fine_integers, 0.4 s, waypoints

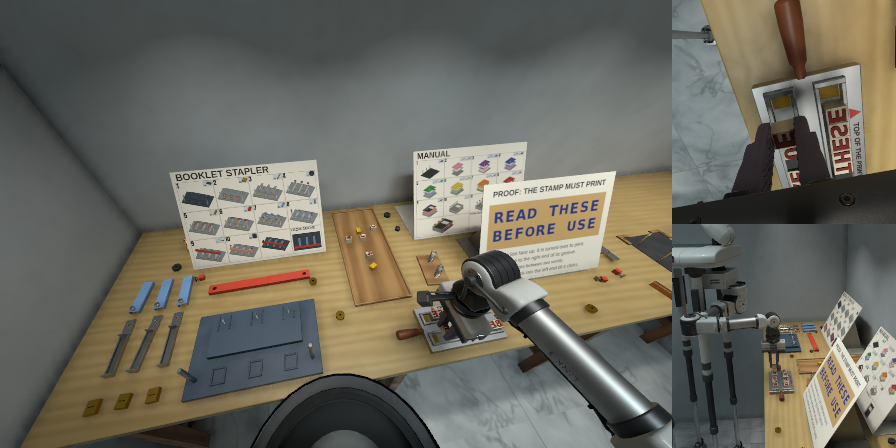R 502 -229 867, 0 0 -100, 97 26 0, 19. Base. Camera 252 7 1420, 72 6 -69, 8 -100 0
50169,-22865,86681,-19121,-24920,-10,1877,0,0,0

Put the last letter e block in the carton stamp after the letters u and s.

50175,-22965,84463,-19136,-24909,-12,0,-7,-4,0
